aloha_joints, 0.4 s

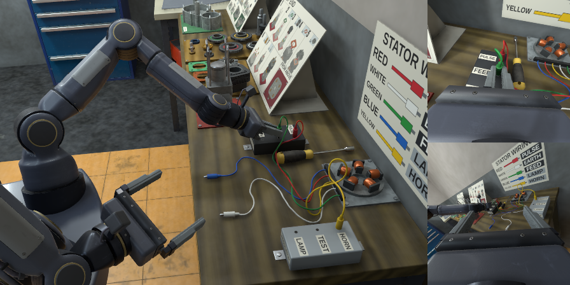R joints 48 -16 -3 149 87 71 55, 339 -227 251, 86 51 -7, 44 -80 -40, 110. L joints 17 56 33 90 41 -35 103, 713 149 74, 86 -4 -50, -5 -100 0, 12. Torso joints 531. Camera 280 -736 737, 21 78 -58, 96 -29 -4
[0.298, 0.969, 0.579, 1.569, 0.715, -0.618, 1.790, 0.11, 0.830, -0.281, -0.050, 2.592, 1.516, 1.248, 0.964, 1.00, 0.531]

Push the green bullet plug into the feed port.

[0.289, 1.004, 0.552, 1.546, 0.747, -0.606, 1.762, 0.00, 0.829, -0.279, -0.048, 2.591, 1.519, 1.245, 0.964, 1.00, 0.531]
